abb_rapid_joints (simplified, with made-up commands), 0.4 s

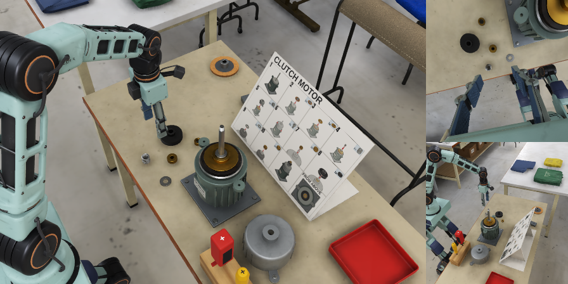R joints -32 20 -2 105 1 55 29, 428 234 218, 0 1 -100, 0 -100 -1, 68. Torso joints 306. Base. Camera 141 -516 1130, 33 52 -79, 84 -54 0
MoveAbsJ [-31.6,19.8,-1.6,104.8,1.0,55.3,29.2], v10, fine, tool0;
g_MoveTo 67.8;
Set_torso [306.2];
Set_base [0.0,0.0,0.0];

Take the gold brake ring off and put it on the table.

MoveAbsJ [-25.5,16.4,-3.6,96.3,1.3,67.6,21.3], v300, fine, tool0;
